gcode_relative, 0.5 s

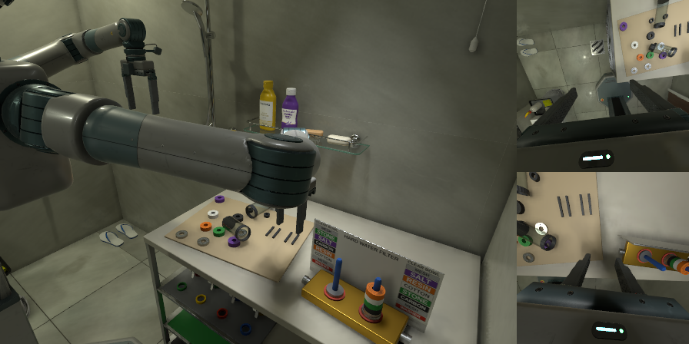R 498 -520 178, 0 -1 -100, -12 -99 1, 60. L 490 103 445, 0 0 -100, 0 -100 0, 128. Base. Camera -158 -860 678, 75 52 -41, 57 -82 1

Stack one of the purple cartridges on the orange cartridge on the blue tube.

T1 G91 G1 X33.4 Y118.0 Z-16.3
